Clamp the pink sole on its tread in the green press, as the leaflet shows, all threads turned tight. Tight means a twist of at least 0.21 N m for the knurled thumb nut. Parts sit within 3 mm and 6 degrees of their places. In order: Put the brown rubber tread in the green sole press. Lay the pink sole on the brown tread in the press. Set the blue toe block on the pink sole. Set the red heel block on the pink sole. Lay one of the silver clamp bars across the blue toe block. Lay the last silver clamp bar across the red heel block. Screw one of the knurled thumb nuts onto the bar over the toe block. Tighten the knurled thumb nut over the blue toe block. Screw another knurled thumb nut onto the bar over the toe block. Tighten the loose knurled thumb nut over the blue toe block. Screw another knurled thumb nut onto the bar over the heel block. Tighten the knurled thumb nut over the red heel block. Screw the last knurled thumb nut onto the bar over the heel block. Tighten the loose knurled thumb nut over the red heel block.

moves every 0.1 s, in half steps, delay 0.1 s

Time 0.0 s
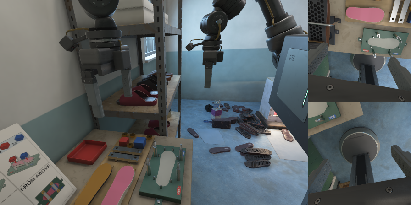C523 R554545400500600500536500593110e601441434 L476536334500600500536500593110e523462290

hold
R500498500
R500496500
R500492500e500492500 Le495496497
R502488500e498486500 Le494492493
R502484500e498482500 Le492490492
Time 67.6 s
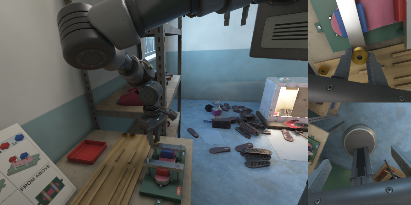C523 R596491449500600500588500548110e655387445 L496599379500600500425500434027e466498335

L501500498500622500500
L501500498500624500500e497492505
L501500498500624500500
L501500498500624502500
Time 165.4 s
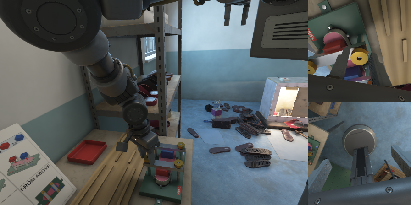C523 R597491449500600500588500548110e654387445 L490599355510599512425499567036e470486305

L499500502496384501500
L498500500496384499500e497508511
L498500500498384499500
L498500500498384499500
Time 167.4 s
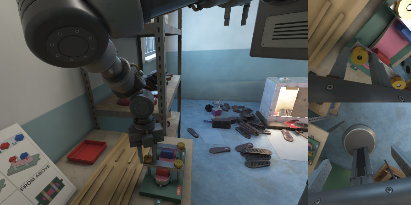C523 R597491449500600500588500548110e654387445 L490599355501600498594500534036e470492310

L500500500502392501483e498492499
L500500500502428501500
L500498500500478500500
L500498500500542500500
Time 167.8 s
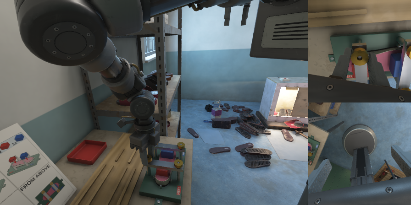C523 R597491449500600500588500548110e654387444 L490600355500600501549499587028e469491310

L500498500500594500500
L500498502500620500500
L500498502500624502500
L500498502500622502500
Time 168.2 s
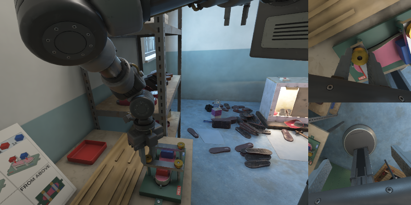C523 R597491449500600500588500548110e655387444 L490600355500600500587499549027e469492310

L500498502500624502500
L502498501500624502500
L502498501500622502500
L502498501500624502500
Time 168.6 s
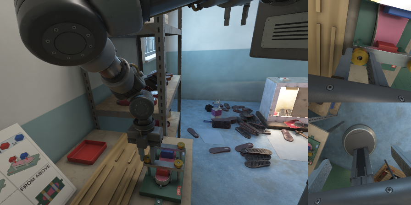C523 R596491449500600500588500548110e655387444 L490600355501600500593500463027e469492310

L502498501500626502500
L502498501502624501500
L502498501502622501500e499494502
L502498501502624501500
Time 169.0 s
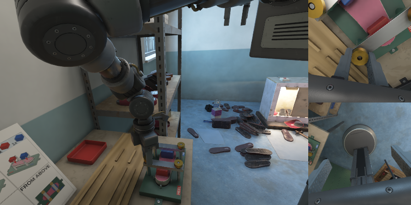C523 R596491449500600500588500548110e655387444 L490600355501600500529500404027e469492310

L504498501502624501500
L504498499502624501500
L504498499502622500500
L504498499500622500500
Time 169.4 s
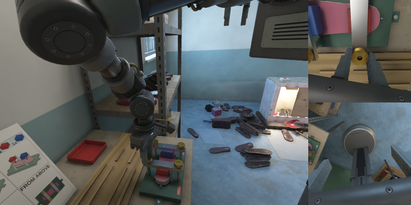C523 R596491449500600500588500548110e654387445 L490600355500600500443500418027e469491311

L504498499500624500500
L502498500500626500500
L502498500500624500500
L502498500500624500500e497494505
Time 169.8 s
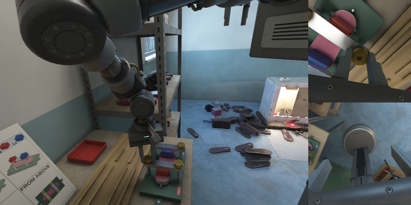C523 R596491449500600500588500548110e654387445 L490600355500600500400500493027e469491311

L502498500500622500500
L501498498500624500500
L502498500500614500500
L500498500500574500500
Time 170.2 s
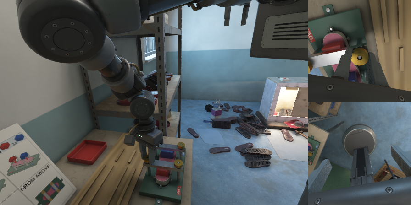C523 R597491449500600500588500548110e654387445 L490600355500600500432500574027e469491311

hold
L500498500
hold
hold
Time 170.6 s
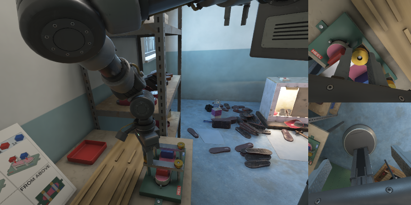C523 R597491449500600500588500548110e654387445 L490600355500600500459500591027e469491311

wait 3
L500496498
hold
hold
L500496498500498502510
L500496498500490500509
L500496498500450500500
L500496498500408500500
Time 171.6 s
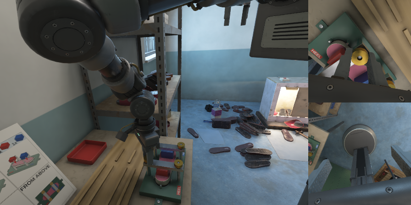C523 R597491449500600500588500548110e654387445 L490600355500600500457500590027e469491311

L500498498500386500500
L500498498500380500500
L500498498500380500500
L502498500500380500500
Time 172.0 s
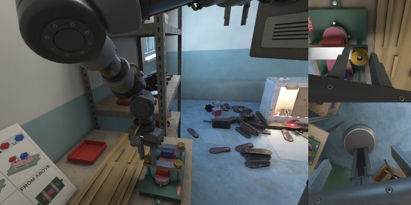C523 R597491449500600500588500548110e654387445 L490600355500600500407500537036e469491311

L500500502500382500500e497496503
L500500502500382500500
L500500500500382500500
L501500498500380498500
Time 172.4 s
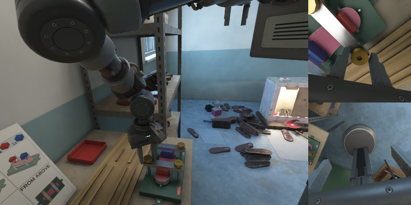C523 R597491449500600500588500548110e654387445 L490599355500600500411500454036e469491311

L500498500500382500500
L500500500500382500500
L500500500500382500500
L500500500500382500500
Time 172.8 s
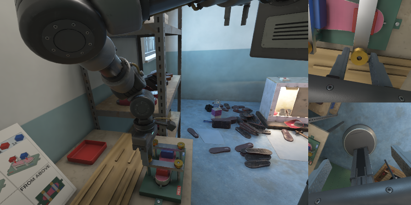C523 R597491449500600500588500548110e654387445 L490599355500600500478500402036e469491310

L502500500500382500500
L500500502500382500500
L500498500500382498500
L500498500501382498500
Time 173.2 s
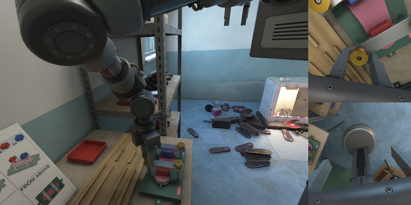C523 R597491449500600500588500548110e654387445 L490600355500600500560500420036e469492310

L500500500500382500500e499498502
L500500500500382500500
L500500502500382500500
L502500500500380498500
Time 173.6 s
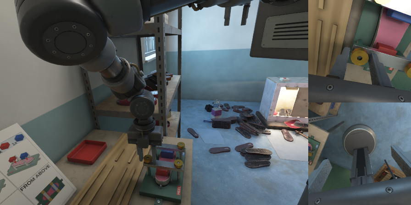C523 R597491449500600500588500548110e654387445 L490599355500600501600500493036e469491310

L502500500500382498500
L500500500500390500483
L500500500500428500500
L500500500500478500500
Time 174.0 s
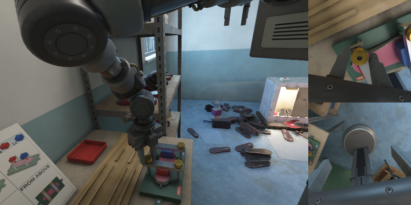C523 R597491449500600500588500548110e654387445 L490600355500600500571500570036e470492309

L500498500500544500500
L500498500500596500500
L500498500500620500500
L500498500500624502500e497494505
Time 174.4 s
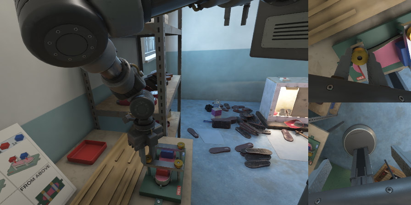C523 R597491449500600500588500548110e654387445 L490600355500600500584499554027e470492309

L500498500500624502500
L500498500500624502500
L500498500500622502500
L500498500500624502500
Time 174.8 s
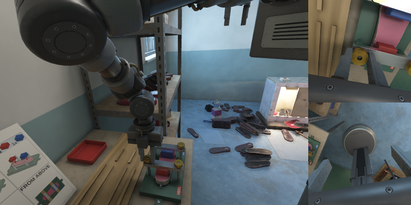C523 R597491449500600500588500548110e654387445 L490600355500600500595500468027e469491310

L502498500500624502500
L502498500500624502500
L502498500502624501500
L502498500502624501500
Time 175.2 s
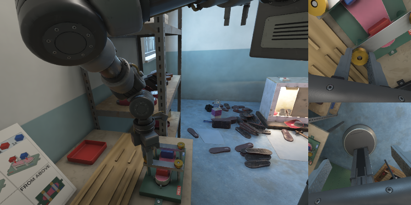C523 R596491449500600500588500548110e654387445 L490600355500600500534500406027e469492310

L502498500502622501500
L502498500502624501500e499494504
L502498500502624501500
L502498500500624500500
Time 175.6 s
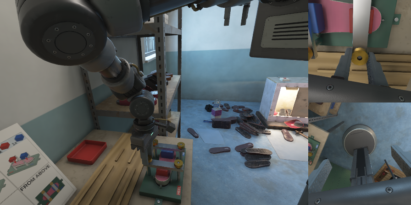C523 R597491449500600500588500548110e654387445 L490600355500600500447500415027e469491311

L502498500500624500500
L502498500500624500500
L502498500500624500500
L501498498500624500500
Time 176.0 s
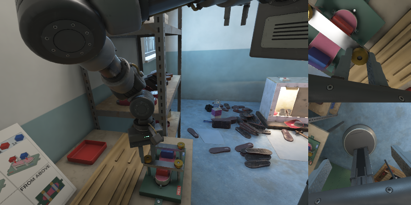C523 R596491449500600500588500548110e654387445 L490600355500600500401500488027e469491311

L501498498500624502500
L500498498500624502500
L500498498500622502500
L500498500500614502500e497494505
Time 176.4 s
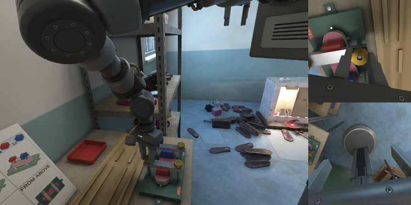C523 R596491449500600500588500548110e654387445 L490600355500600500429500570027e469491311

L500498500500574502500
L500498500500530502500
hold
hold
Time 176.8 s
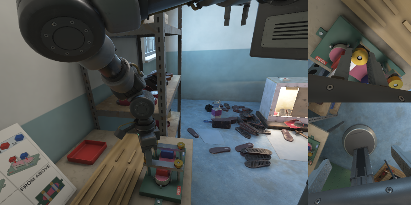C523 R597491449500600500588500548110e654387445 L490600355500600500476500597027e469490312

L500498500500498500510
L500498500500488500509
L500498500500446502500
L500500500500404500500
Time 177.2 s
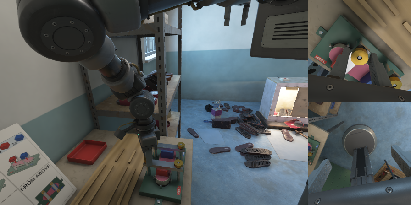C523 R597491449500600500588500548110e654387445 L490600355500600500469500595037e469490312

L500500500502384500500
L500500500500378500500
L502500500500376500500
L500500500500378500500
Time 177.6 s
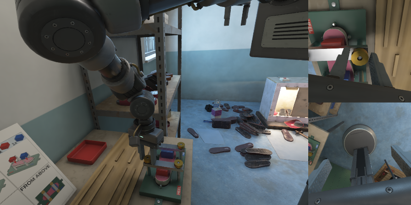C523 R597491449500600500588500548110e654387445 L490600355500600500409500541036e469491311

L500498500500376500500
L500500500500378500500
L500500500500378500500
L500500500500378498500e499498502
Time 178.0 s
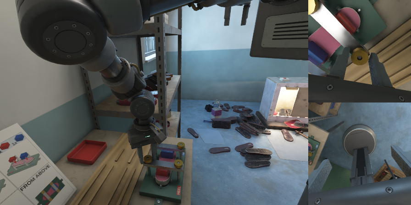C523 R597491449500600500588500548110e654387445 L490600355500600500411500454036e469491310

L500498500502376500500
L500500500500378500500
L502500500500378500500
L502500500500378500500
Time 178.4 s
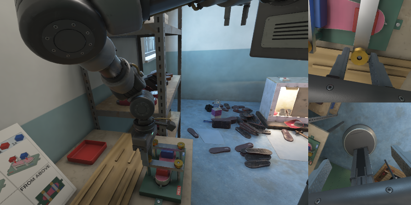C523 R597491449500600500588500548110e654387445 L490600355500600500480500402036e469491310

L500500500500378498500
L500500500500376498500
L500500500500376500500
L500498502500378500500e499498502
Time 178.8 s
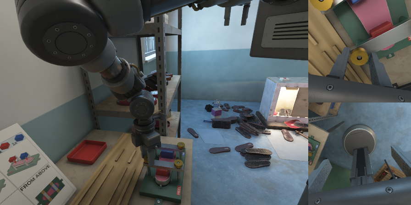C523 R597491449500600500588500548110e654387445 L490600355500600500564500423036e470492310

L500498500500378500500
L500500500500378500500
L502500500500376498500
L500500500500376498500
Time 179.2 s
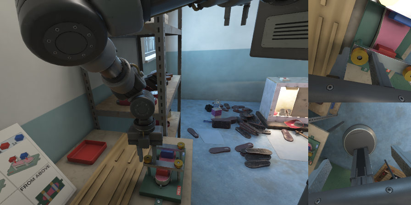C523 R597491449500600500588500548110e654387445 L490600355500600500600500501036e470492310

L500500500500378500500
L500500500500386500483
L502500500500424500500
L500500500500478500500
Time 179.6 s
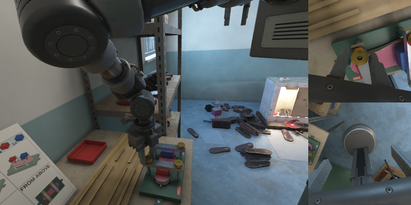C523 R597491449500600500588500548110e654387445 L490600355500600500566500575029e470492309

L500500500500544500500
L500500500500594500500e495492505
L500500500500618500500
L500500500500622500500
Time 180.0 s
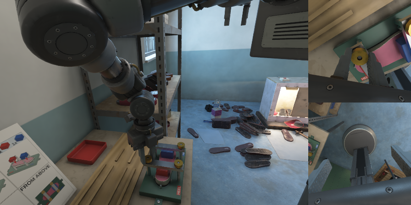C523 R597491449500600500588500548110e654387445 L490600355500600500590500544028e470492310

L500500500500624502500
L500500500500622502500
L500500500500622502500
L500500500500624502500
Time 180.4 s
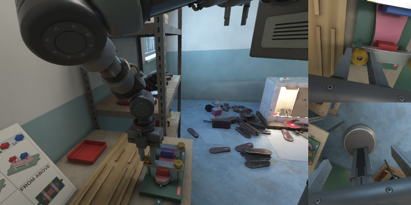C523 R597491449500600500588500548110e654387445 L490600355500600500591500458028e469491310

L500500500500626502500
L500500500500624502500
L500500500500624502500
L502500500500624500500
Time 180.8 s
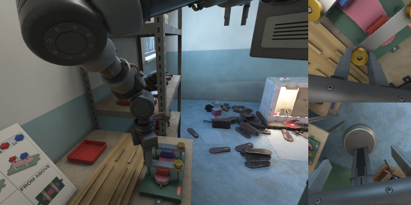C523 R597491449500600500588500548110e654387445 L490600355500600500523500403028e469492310

L502500500500622500500
L502500500500624500500
L502500500500624500500e497494503
L502500500500622500500
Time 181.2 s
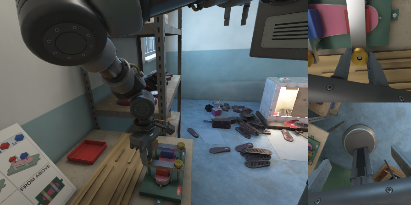C523 R597491449500600500588500548110e654387445 L490600355500600500438500421028e469492310

L502500500500622500500
L502500500500624500500
L502500500500624500500
L500500500500622500500
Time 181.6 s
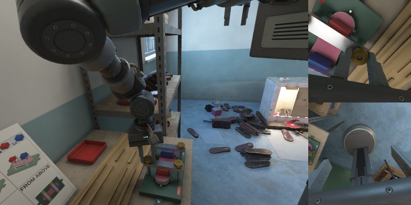C523 R597491449500600500588500548110e654387445 L490600355500600500400500499028e469491311

L500500500500624500500
L500500500500624502500
L500500500500624502500
L500500500500614500500
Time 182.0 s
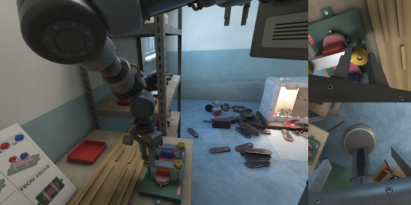C523 R597491449500600500588500548110e654387445 L490600355500600500437500578028e469491311

L500500500502572500500e499494502
L500500500502530500500
hold
L500500500500500500500
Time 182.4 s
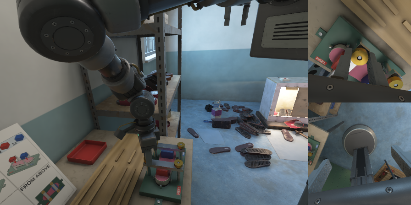C523 R597491449500600500588500548110e654387445 L490600355500600500476500597028e469490311

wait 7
L500502500500498500510
L500502500500488500508
L500502500500450500500
L500500500500410500500
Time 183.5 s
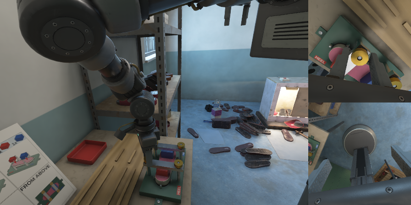C523 R597491449500600500588500548110e654387445 L490600355500600500469500595038e469491311

L500500500500388500500
L502500500500386500500
L502500500500384500500
L500498500502384500500
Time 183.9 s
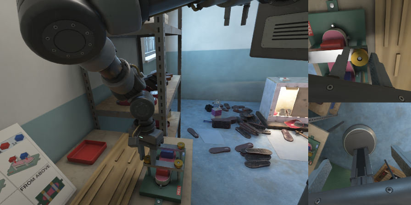C523 R597491449500600500588500548110e654387445 L490600355500600500410500545036e469491311

L500498500500384500500
L500500500500386500500
L500500502500384500500
L500500500500384500500e499498502
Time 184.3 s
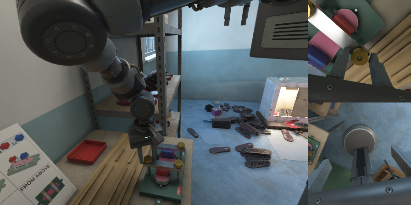C523 R597491449500600500588500548110e654387445 L490600355500600501407500463036e469492310

L502500500500386500500
L500500500500384500500
L500500500500384498500
L500498500500384498500
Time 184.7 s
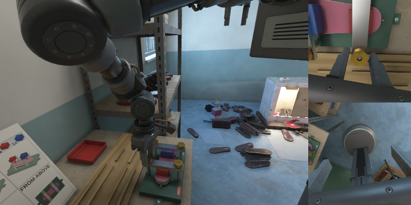C523 R597491449500600500588500548110e654387445 L490600355500600500467500406036e469492311

L501500498500386500500
L500500500500386500500
L500500500500386500500
L500500500500384500500
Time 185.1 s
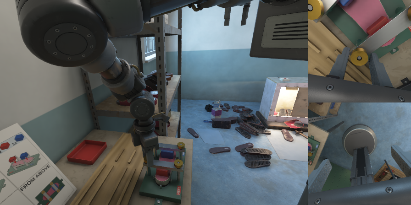C523 R597491449500600500588500548110e654387445 L490600355500600500547500412036e470492310

L502500501500384500500e497496503
L500500502500384500500
L500498502500384500500
L500500500500384498500
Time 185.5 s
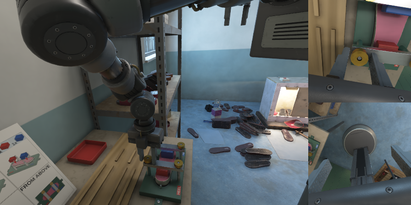C523 R597491449500600500588500548110e654387445 L490600355500600500597500477036e469492310

L500500500501384498500
L500500498500392500483
L501498498500430500500
L502500500500480500500
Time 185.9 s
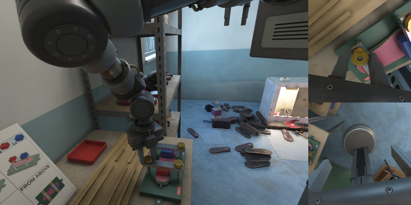C523 R597491449500600500588500548110e654387445 L490600355500600500585500553028e470492310

L500500500500540500500
L500500500500588500500
L500500500500610500500
L500500500500616500490
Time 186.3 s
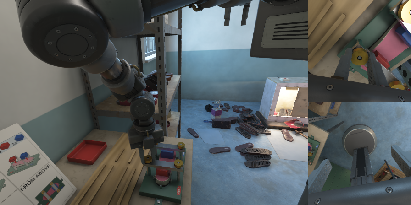C523 R597491449500600500588500548110e654387445 L490600355500600500598500519027e470492310

L500500500500618500500
L500500500500618502500
L500500500500618502500e497494505
L502500500500618502500
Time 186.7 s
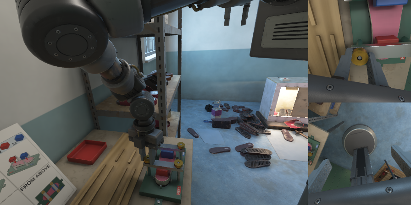C523 R597491449500600500588500548110e654387445 L490600355500600500579500439027e470492310

L502500500500616502500
L502500500500618502500
L502500500502616501500
L502500500502616501500
